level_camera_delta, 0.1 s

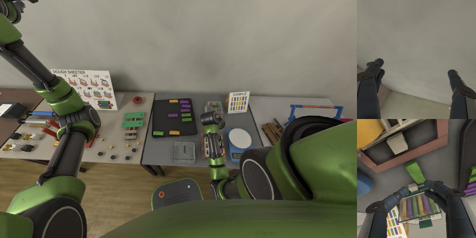R 245 726 427, 7 88 48, -95 -10 31, 31, tips 0 -25 146, 12 24 147, -12 24 147. L -499 54 507, -39 -28 88, -22 95 21, 126, tips 0 75 145, 12 -74 147, -12 -74 147. Base. Head -14 57. Camera 781, 0 84 54, 100 0 0

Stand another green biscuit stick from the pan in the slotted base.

R501508502506508505499t500500500i500500500m500500500 L500500500 B500500500 E501500
